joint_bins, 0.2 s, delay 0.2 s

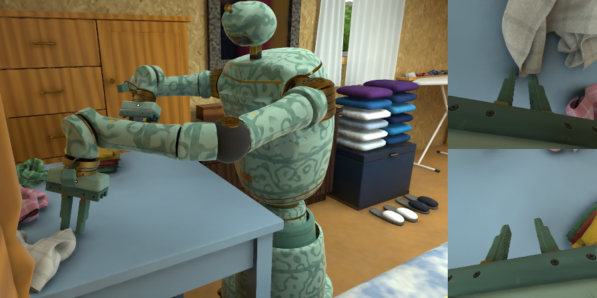R joints 101 38 -76 123 96 -91 72, 523 -57 940, 43 38 -82, 65 -76 -1, 40. L joints 95 18 -72 56 97 -103 122, 720 173 842, 24 1 -97, 80 -57 19, 22. Torso joints 191. Base. Camera 748 876 1204, -47 -83 -30, -87 50 -1

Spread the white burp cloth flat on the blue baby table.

128 128 128 128 128 128 128 93 127 127 128 127 127 129 127 52 128 128 128 128
